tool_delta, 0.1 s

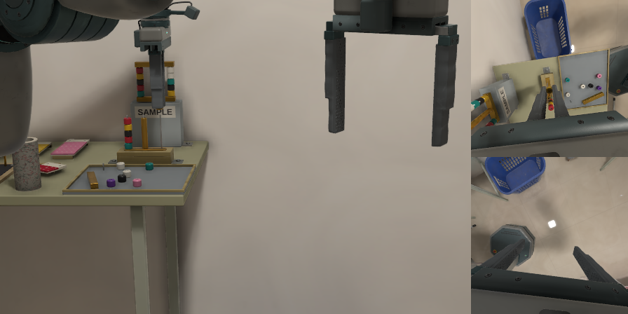R 181 208 948, 0 100 0, 80 0 -60, 128. L -176 304 1712, 0 100 -1, -7 -1 -100, 16. Camera 1244, -1 25 97, 100 2 0

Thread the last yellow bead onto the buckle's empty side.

R500500500 L499494500501500500494
